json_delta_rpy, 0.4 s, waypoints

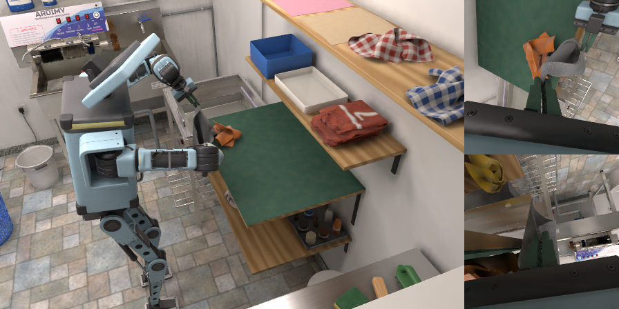R 386 119 880, 1 82 -57, -100 0 -1, 4. L 407 185 1137, 48 -1 -88, -88 -4 -48, 4. Base. Camera 157 -1357 2092, 20 75 -64, 95 -30 -5

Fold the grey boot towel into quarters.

{"right": {"position": {"x": 0.3, "y": -0.2, "z": 0.3}, "rotation": {"roll": 0.0, "pitch": -0.1, "yaw": -0.2}, "grip": 0.05}, "left": {"position": {"x": 0.1, "y": -0.2, "z": 0.4}, "rotation": {"roll": 0.0, "pitch": -0.2, "yaw": 0.0}, "grip": 0.00}, "base": {"forward": -0.2, "left": 0.0, "turn_left": 0.0}}
